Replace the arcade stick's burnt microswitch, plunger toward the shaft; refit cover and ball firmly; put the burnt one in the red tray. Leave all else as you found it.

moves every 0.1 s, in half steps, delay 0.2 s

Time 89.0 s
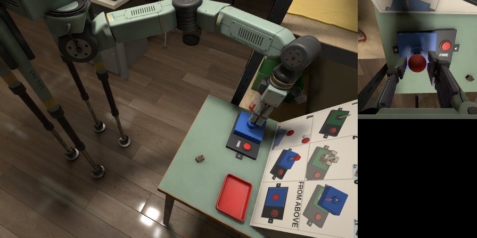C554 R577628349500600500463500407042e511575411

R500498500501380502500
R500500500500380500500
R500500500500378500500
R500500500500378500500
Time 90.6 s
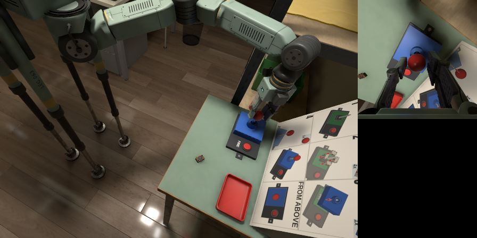C554 R577628349500600500600500508042e509569410

R500502500500612500500
R500502500500616500460
R500500500499616498500
R500500500499614498500
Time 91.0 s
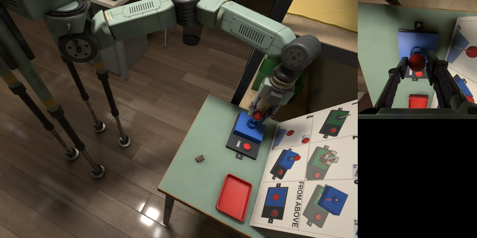C554 R577628349499600500588500452035e510571410

R500502500499614498500
R500502500499616498500
R500502500499616498500
R500502500499616498500
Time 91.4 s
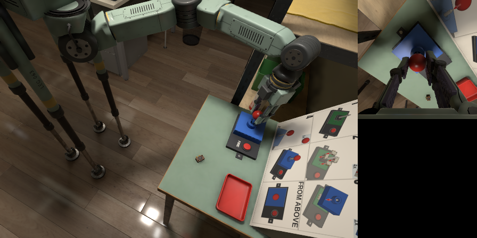C554 R577628349500600500524500403033e510573410

R500502500500614500500
R500502500500614500500
R500502500500616500500
R500502500500616500500
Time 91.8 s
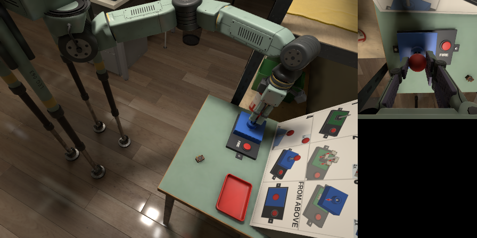C554 R577628350500600500445500417033e511575411

R500502500500616500500
R500502500500616500500
R500502500500616500500
R500502500499618498500
